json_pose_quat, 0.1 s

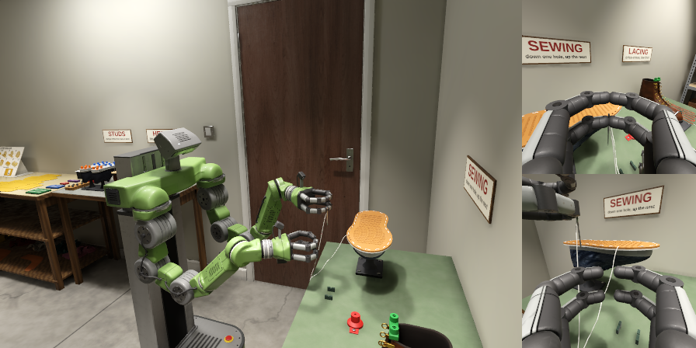R 661 -104 963, 88 48 0, 48 -88 0, 12, tips 18 -14 130, 18 14 131, -18 14 131, -18 -14 130. L 681 -40 1078, 88 -47 -1, -47 -88 -1, 0, tips 18 6 132, 18 -5 132, -18 -6 131, -18 7 131. Base. Camera 890 -1037 1444, -40 89 -24, 92 40 -5
{"right": {"position": [0.661, -0.104, 0.963], "rotation": [0.175, -0.684, -0.177, -0.686], "gripper": 0.012, "thumb": [0.018, -0.014, 0.130], "index": [0.018, 0.014, 0.131], "middle": [-0.018, 0.014, 0.131], "ring": [-0.018, -0.014, 0.130]}, "left": {"position": [0.681, -0.040, 1.078], "rotation": [0.170, 0.688, -0.176, 0.684], "gripper": 0.000, "thumb": [0.018, 0.006, 0.132], "index": [0.018, -0.005, 0.132], "middle": [-0.018, -0.006, 0.131], "ring": [-0.018, 0.007, 0.131]}, "base": [0.000, 0.000, 0.000]}

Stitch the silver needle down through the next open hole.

{"right": {"position": [0.708, -0.119, 0.950], "rotation": [0.176, -0.685, -0.177, -0.685], "middle": [-0.018, 0.014, 0.130]}, "left": {"position": [0.688, -0.040, 1.080], "rotation": [0.173, 0.687, -0.173, 0.684], "thumb": [0.018, 0.001, 0.129], "index": [0.018, 0.003, 0.128], "middle": [-0.018, 0.000, 0.128], "ring": [-0.018, 0.000, 0.128]}}
